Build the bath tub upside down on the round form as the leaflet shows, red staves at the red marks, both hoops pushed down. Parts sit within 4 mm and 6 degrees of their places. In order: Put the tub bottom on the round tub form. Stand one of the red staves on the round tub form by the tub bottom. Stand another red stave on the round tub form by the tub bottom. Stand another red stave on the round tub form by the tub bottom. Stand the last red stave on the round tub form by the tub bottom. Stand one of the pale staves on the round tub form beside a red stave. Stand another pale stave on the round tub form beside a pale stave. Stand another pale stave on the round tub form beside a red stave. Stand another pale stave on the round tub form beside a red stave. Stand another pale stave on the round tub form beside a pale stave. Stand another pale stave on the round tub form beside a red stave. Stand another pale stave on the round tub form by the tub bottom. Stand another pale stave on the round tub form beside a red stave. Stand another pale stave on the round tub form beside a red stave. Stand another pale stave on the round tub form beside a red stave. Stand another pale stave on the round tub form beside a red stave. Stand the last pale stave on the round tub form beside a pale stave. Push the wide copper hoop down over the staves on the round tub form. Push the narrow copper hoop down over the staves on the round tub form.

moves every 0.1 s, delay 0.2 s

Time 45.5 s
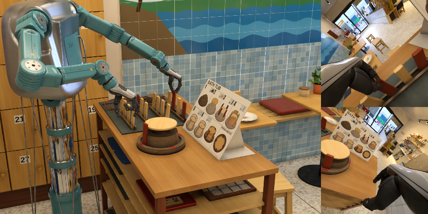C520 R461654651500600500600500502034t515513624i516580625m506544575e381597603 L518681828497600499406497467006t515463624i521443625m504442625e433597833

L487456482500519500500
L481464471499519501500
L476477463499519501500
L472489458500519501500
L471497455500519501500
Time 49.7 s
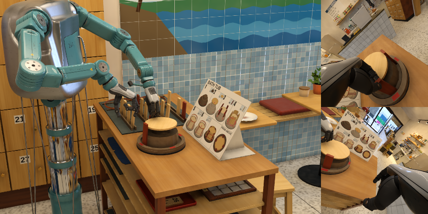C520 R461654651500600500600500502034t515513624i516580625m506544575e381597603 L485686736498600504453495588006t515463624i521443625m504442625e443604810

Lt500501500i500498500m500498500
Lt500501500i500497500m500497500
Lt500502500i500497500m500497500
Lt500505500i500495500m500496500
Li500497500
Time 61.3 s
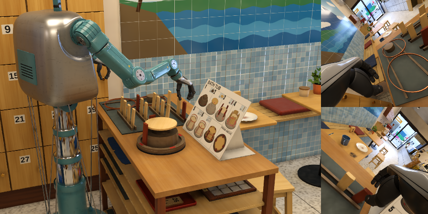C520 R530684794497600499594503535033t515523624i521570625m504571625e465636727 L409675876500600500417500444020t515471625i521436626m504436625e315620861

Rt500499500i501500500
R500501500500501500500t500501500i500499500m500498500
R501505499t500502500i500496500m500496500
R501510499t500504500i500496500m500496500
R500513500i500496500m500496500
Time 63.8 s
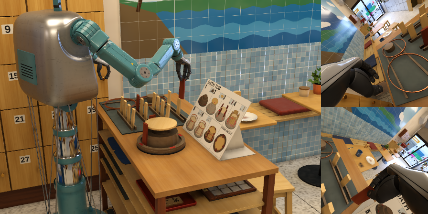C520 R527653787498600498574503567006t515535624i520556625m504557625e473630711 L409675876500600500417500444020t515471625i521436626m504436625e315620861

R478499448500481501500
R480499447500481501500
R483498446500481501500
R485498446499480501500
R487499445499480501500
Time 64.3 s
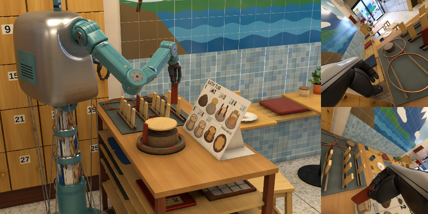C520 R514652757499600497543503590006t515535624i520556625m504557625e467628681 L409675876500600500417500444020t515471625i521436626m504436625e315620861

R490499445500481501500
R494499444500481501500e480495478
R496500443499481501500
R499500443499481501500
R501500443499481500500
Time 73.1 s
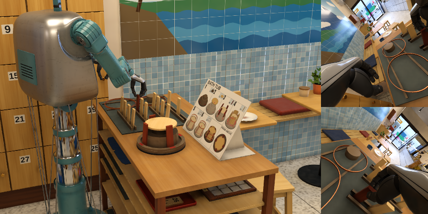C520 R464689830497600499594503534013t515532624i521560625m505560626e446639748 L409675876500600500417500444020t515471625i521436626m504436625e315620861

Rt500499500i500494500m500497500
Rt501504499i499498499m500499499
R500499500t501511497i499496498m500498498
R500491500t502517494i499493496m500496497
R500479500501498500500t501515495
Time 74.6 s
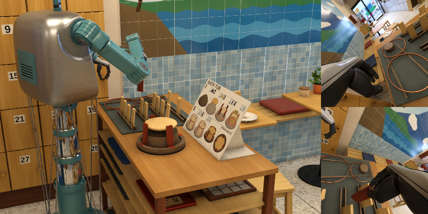C520 R471652818499600497539504592006t515535624i522556625m504556626e469630733 L409675876500600500417500444020t515471625i521436626m504436625e315620861

R528498452500466501500
R528499452500467501500
R528499452500467501500
R529499451499467501500
R529499451500466501500
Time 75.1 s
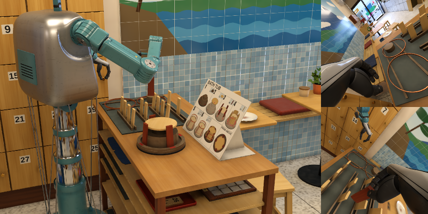C520 R483651796501600497484503599006t515535624i522556625m504556626e480621706 L409675876500600500417500444020t515471625i521436626m504436625e315620861

R528499452500466501500
R528500452500466500500
R528500452499466500500
R528500451499467500500
R528500452499467500500e508484503
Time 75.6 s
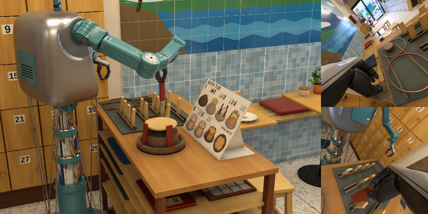C520 R499651768503600499425503566006t515535624i522556625m504556626e483613696 L409675876500600500417500444020t515471625i521436626m504436625e315620861

R528501451499466500500e509478501
R528501451499466500500e510474501
R527503451499466500500e510474502
R525509454499466500500e507480503
R516526467499467500500e504491507
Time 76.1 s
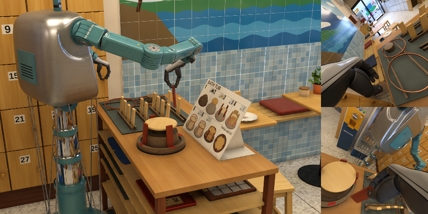C520 R514651742503600501401503511006t515535624i522556625m504556626e487603696 L409675876500600500417500444020t515471625i521436626m504436625e315620861

R506543482499468499500e501505510
R499552491499472499500e498515512
R496552495499479499500e497519512
R497542497499489499500
R497531498
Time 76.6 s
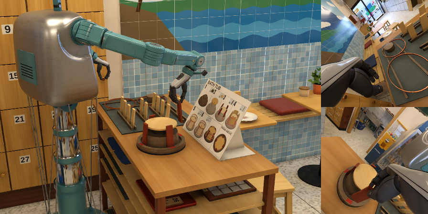C520 R519669730502600502410503456006t515535624i522556625m504556626e488601699 L409675876500600500417500444020t515471625i521436626m504436625e315620861

R498517499t500514496m501493497
R499507500
hold
hold
hold
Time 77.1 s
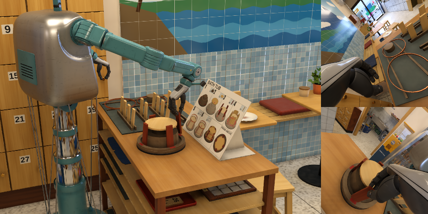C520 R518681729503600501413503451006t515535624i522556625m505556626e487607703 L409675876500600500417500444020t515471625i521436626m504436625e315620861

R499501498502499501500
R498503496504498501500
R496505495504499501500
R494505496
R494505497
R496506497
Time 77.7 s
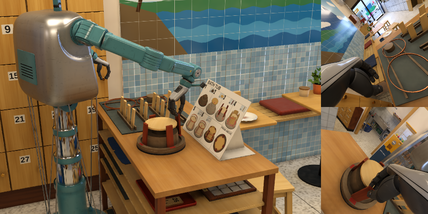C520 R517682729502600505414504450006t515535624i522555625m505556626e486607700 L409675876500600500417500444020t515471625i521436626m504436625e315620861

R498507498t501515495i499492497
R499507499
R500505500
R500503500
hold
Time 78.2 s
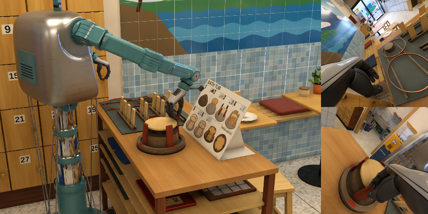C520 R515685727501600506414504450006t515535624i522556625m505556626e486608699 L409675876500600500417500444020t515471625i521436626m504436625e315620861

hold
hold
Rt501507498i499496499m500497499
Rt500499500i500499500m500499500
Ri500501500m500501500
Rt500499500i500502500m500502500
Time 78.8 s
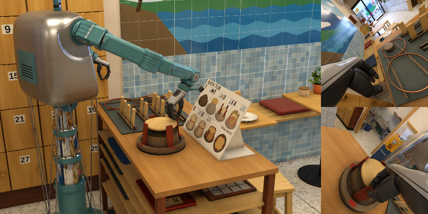C520 R515686727501600506414504450006t515535624i522556625m505556626e485609699 L409675876500600500417500444020t515471625i521436626m504436625e315620861

Rt500499500i500502500m500503500
Rt500498500i500503500m500503500
Rt500495500i500506500m500507500
Rt500497500m500506499
hold
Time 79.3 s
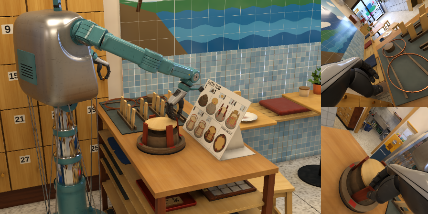C520 R515686727501600506414504450012t515532625i522559625m505559626e485609699 L409675876500600500417500444020t515471625i521436626m504436625e315620861

Rm499501500
Rm499500500
hold
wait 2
Re498505499
Re496509499
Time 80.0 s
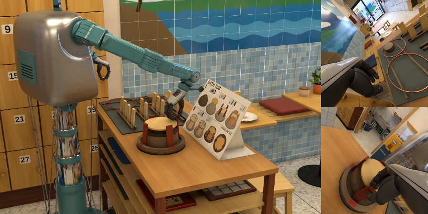C520 R515686727501600506414504450021t515529625i522564626m504565625e485609699 L409675876500600500417500444020t515471625i521436626m504436625e315620861

Re495510500
Re495510500
hold
hold
hold
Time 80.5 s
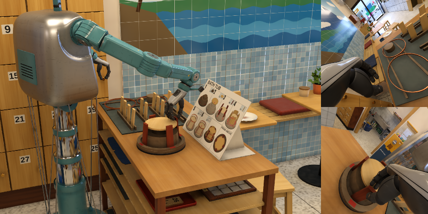C520 R515686727501600506414504450021t515529625i522564626m504565625e484612699 L409675876500600500417500444020t515471625i521436626m504436625e315620861

R500491500i500501500
R499481502500502500500t500495500i500505500m500505500
R494476510500512500500e502489490
R488478520500524500500e502491492
R483486528500531500500e499497493
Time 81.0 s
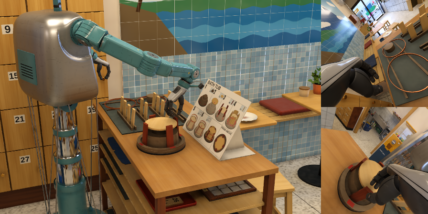C520 R514681728502600506412504452026t515527625i522567626m504567625e484612697 L409675876500600500417500444020t515471625i521436626m504436625e315620861

R479495534500533500500
R477500537500534500500
R477501539500534500500
R478500539500535500500
R479500539500535500500
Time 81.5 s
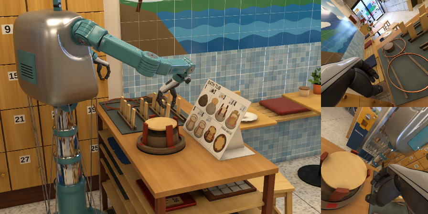C520 R504676744506600503400506507030t515524625i522569626m504570625e483611694 L409675876500600500417500444020t515471625i521436626m504436625e315620861

R481500540500534500500
R483501541501534500500
R484501541501535500500
R485500542501535501500
R487500543500534501500
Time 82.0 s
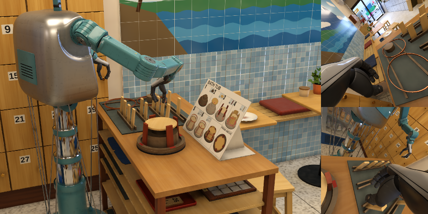C520 R494676765507600498424506565030t515524625i522569626m504570625e480615692 L409675876500600500417500444020t515471625i521436626m504436625e315620861

R489501543500534500500
R491501544500534499500
R492501544501534500500
R494500544501534500500
R496500545500535500500
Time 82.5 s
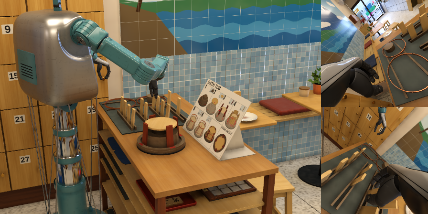C520 R488676787503600493476507597030t515524625i522569626m504570625e478621697 L409675876500600500417500444020t515471625i521436626m504436625e315620861

R498500545500535499500
R499501545500534499500
R501501544500534499500
R502500544500535499500
R502500544500535499500
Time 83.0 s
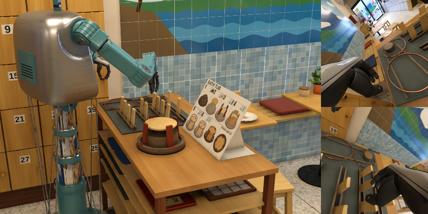C520 R486676811497600493538508592030t515524625i522569626m504570625e473630717 L409675876500600500417500444020t515471625i521436626m504436625e315620861

R502501544500534500500
R503505543500534500500e477488559
R503509539500532499500
R501514527500524498500
R499517514500515499500e484488527
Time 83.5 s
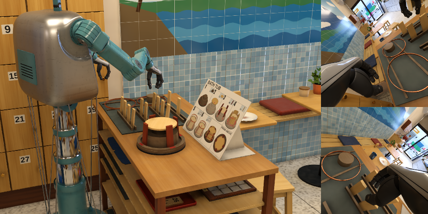C520 R487677831492600496581509557030t515524625i522569626m504570625e462630746 L409675876500600500417500444020t515471625i521436626m504436625e315620861

R500514504500507499500e494493512
R501506501e500496504
Re502499500
hold
hold
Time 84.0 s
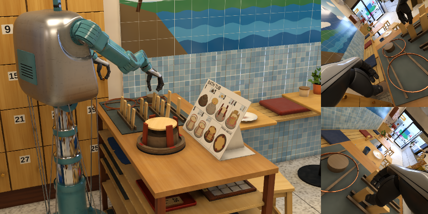C520 R487683839492600498593508535030t515524625i522569626m504570625e455624759 L409675876500600500417500444020t515471625i521436626m504436625e315620861

hold
R502506499t501507500i499494500m500495500
R504511499
R504514500t500507500i500494500m500495500e499496505
R502512500t500505500i500494500m500495500e500495505
R501508499500501500500t500505500i500494500m500495500e500497503
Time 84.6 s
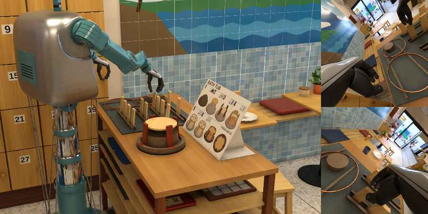C520 R488686839492600497593508535022t515529625i521565626m504566625e455624760 L409675876500600500417500444020t515471625i521436626m504436625e315620861

Rt500505500i500494500m500494500e500500501
Rt500505500i500494500m500494500
Rt500500499i500499500m500494500
R500500500t500503499i500497499m500499500
Rt501510497i500494498m500499499
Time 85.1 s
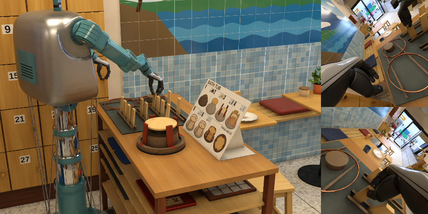C520 R489689839493600497594508534008t515534625i521558626m504558626e455623761 L409675876500600500417500444020t515471625i521436626m504436625e315620861

R500498500t501516496i499491497m501498498
R500490501t501518494i499489496m501495497
R500479501500499500500t501516494e513494495
R500465500500494500500e521492489
R500455500500489500500e523491486
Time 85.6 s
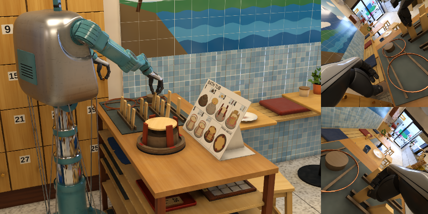C520 R489688839492600497594508534006t515536625i521557626m504558626e455623760 L409675876500600500417500444020t515471625i521436626m504436625e315620861

R500448500500486500500t502515495e523488487
R501446498499484500500
R510451491499484500500
R519459482500483500500
R530475472500483501500
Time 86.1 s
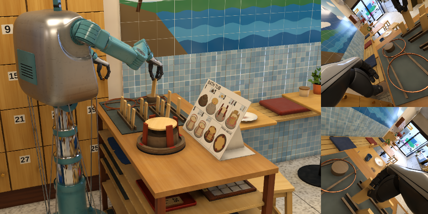C520 R489667839494600497587507549006t515536624i521556626m505557625e467617754 L409675876500600500417500444020t515471625i521436626m504436625e315620861

R537489466500483501500
R540497463500484500500
R540498462500484500500
R539498462500483500500
R539498462500483500500
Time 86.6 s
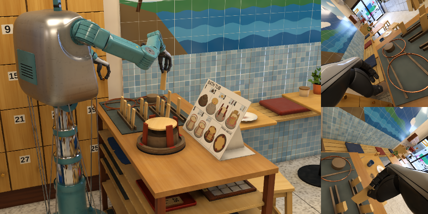C520 R505652824496600495566507575006t515536624i521556626m505557625e479614737 L409675876500600500417500444020t515471625i521436626m504436625e315620861

R538498461501484500500
R537498459501484500500
R533499456500483500500
R529499454500483500500
R523499451500484500500
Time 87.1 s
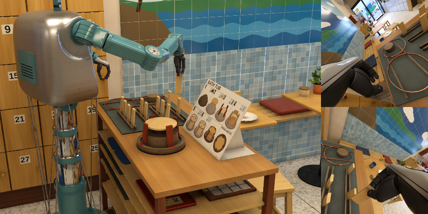C520 R525651803497600494540506591006t515536624i521556626m505557625e485610720 L409675876500600500417500444020t515471625i521436626m504436625e315620861

R518499449500484500500
R512499447500483500500
R506499446500483500500
R500500446500483500500
R495500446500483500500
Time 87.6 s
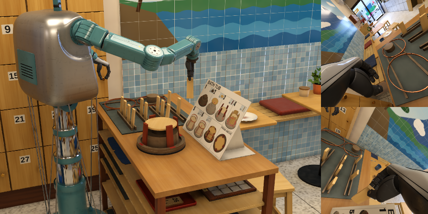C520 R536651777499600495511505599006t515536624i521556626m505557625e487607705 L409675876500600500417500444020t515471625i521436626m504436625e315620861

R490500446500483500500
R486500447500483500500
R484500448499484500500
R483500448499484501500
R483500448500483501500
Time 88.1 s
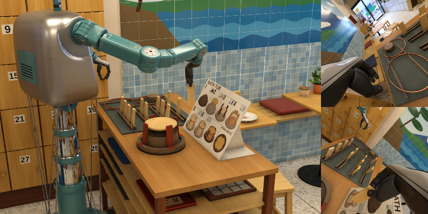C520 R534650751501600496483505598006t515536624i521556626m505557625e483604686 L409675876500600500417500444020t515471625i521436626m504436625e315620861

R483501448500483501500
R482501448500483501500e489477472
R482501448500483501500e489471474
R482503448499483501500e490471479
R483509452499484501500
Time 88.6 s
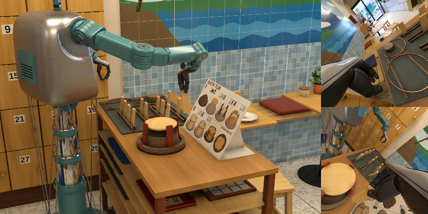C520 R525650723503600496454504589006t515536624i521556626m505557625e477595669 L409675876500600500417500444020t515471625i521436626m504436625e315620861

R487526469500484501500
R491544487500484501500
R494553498500486500500
R496551502499490500500
R497542503499494500500
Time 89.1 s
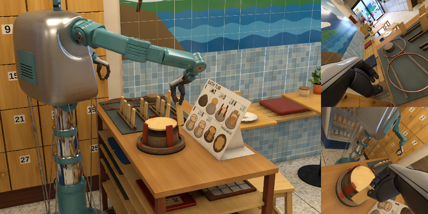C520 R517661701502600498428503569006t515536624i521556626m505557625e474591664 L408675876500600500417500444020t515471625i521436626m504436625e315620861

R498530503
R499516501
R499507500
hold
R500500500
